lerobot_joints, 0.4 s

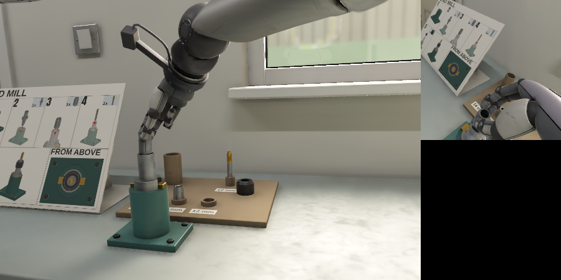R joints 96 83 75 130 -98 -36 48, 423 -120 970, -10 50 -86, 98 21 0, 14, tips 13 26 104, 20 52 105, 6 54 105, -8 36 47. Torso joints 782. Base. Camera -113 -314 1051, 97 16 -17, 16 -99 -4
{"j1.pos": 96.3, "j2.pos": 82.7, "j3.pos": 75.1, "j4.pos": 130.5, "j5.pos": -97.8, "j6.pos": -36.5, "j7.pos": 48.0, "grip.pos": 18, "thumb_x.pos": 12.9, "thumb_y.pos": 25.9, "thumb_z.pos": 104.3, "index_x.pos": 20.1, "index_y.pos": 52.0, "index_z.pos": 105.0, "middle_x.pos": 5.7, "middle_y.pos": 53.8, "middle_z.pos": 105.1, "ring_x.pos": -8.3, "ring_y.pos": 35.8, "ring_z.pos": 47.4, "t1.pos": 782.1, "forward.pos": 0.0, "left.pos": 0.0, "turn_left.pos": 0.0}

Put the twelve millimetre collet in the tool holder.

{"j1.pos": 94.7, "j2.pos": 82.0, "j3.pos": 73.4, "j4.pos": 130.0, "j5.pos": -100.9, "j6.pos": -34.0, "j7.pos": 49.1, "grip.pos": 0, "thumb_x.pos": 13.7, "thumb_y.pos": 34.0, "thumb_z.pos": 102.3, "index_x.pos": 19.7, "index_y.pos": 48.2, "index_z.pos": 103.5, "middle_x.pos": 5.5, "middle_y.pos": 49.0, "middle_z.pos": 103.3, "ring_x.pos": -8.3, "ring_y.pos": 35.5, "ring_z.pos": 47.7, "t1.pos": 782.1, "forward.pos": 0.1, "left.pos": 0.0, "turn_left.pos": 0.0}
